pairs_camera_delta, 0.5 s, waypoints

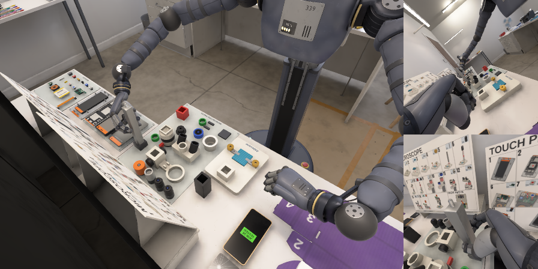R -255 -28 895, 61 79 13, -67 59 -46, 26, tips 15 24 124, 24 65 125, 6 65 125, -10 41 66, -22 39 60. L 200 138 672, -28 29 91, 60 80 -7, 0, tips 21 -44 80, 18 -47 124, 6 -44 74, -10 -40 66, -22 -39 60. Base. Camera 754, -5 -66 -75

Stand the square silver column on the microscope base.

R: position x=-1 y=-13 z=-15 grip=-8 thumb thumb_x=+1 thumb_y=+9 thumb_z=-2 index index_x=-1 index_y=-4 index_z=-1 middle middle_x=+0 middle_y=-3 middle_z=-2 ring ring_x=+0 ring_y=+0 ring_z=-2 little little_x=+1 little_y=+0 little_z=-1 | L: position x=+1 y=+0 z=+0 rotation rx=-0.3 ry=-0.4 rz=-0.5 thumb thumb_x=+1 thumb_y=-1 thumb_z=+1 index index_x=+0 index_y=-1 index_z=+1 middle middle_x=+0 middle_y=+0 middle_z=+0 ring ring_x=+0 ring_y=+0 ring_z=+0 little little_x=+0 little_y=+0 little_z=+1 | base forward=+0 left=+0 turn_left=+0.0
